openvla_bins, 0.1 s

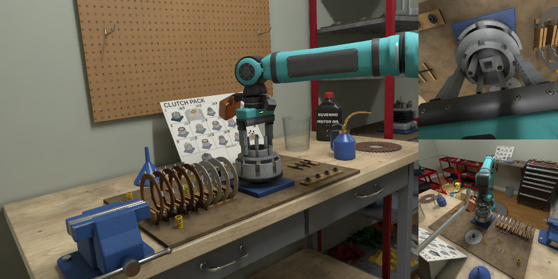R 142 24 1038, 8 98 20, -80 18 -56, 89. Camera 361, -8 -98 -19

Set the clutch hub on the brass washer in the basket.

128 134 129 128 128 128 183
